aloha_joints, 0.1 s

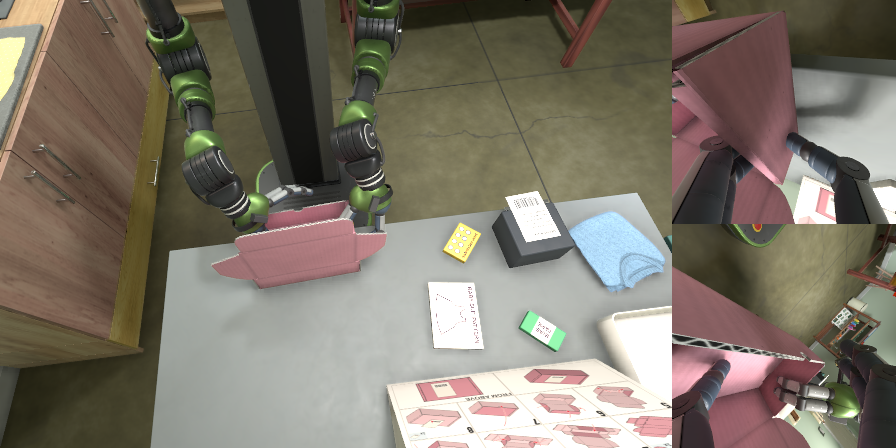R joints -13 -8 108 14 -73 -118, 424 -10 57, -12 74 -66, -73 39 57, 119, tips 0 -68 145, 12 68 146, -12 68 147. L joints -17 -13 110 -29 -73 -63, 495 116 39, 53 -37 -77, 19 93 -32, 4, tips 0 10 142, 12 -12 144, -12 -11 145. Torso joints 659. Base. Camera 843 67 819, -46 1 -89, 12 99 -5
[-0.305, -0.223, 1.919, -0.503, -1.266, -1.096, 0.04, 0.000, 0.010, 0.142, 0.012, -0.012, 0.144, -0.012, -0.011, 0.145, -0.221, -0.141, 1.879, 0.244, -1.280, -2.051, 0.95, 0.000, -0.068, 0.145, 0.012, 0.068, 0.146, -0.012, 0.068, 0.147, 0.659, 0.000, 0.000, 0.000]

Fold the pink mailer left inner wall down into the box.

[-0.231, -0.300, 1.928, -0.426, -1.004, -1.121, 0.00, 0.000, -0.006, 0.132, 0.012, 0.000, 0.139, -0.012, 0.005, 0.137, -0.208, -0.122, 1.819, 0.273, -1.307, -2.053, 1.00, 0.000, -0.089, 0.137, 0.012, 0.068, 0.146, -0.012, 0.068, 0.147, 0.658, 0.000, 0.000, 0.000]
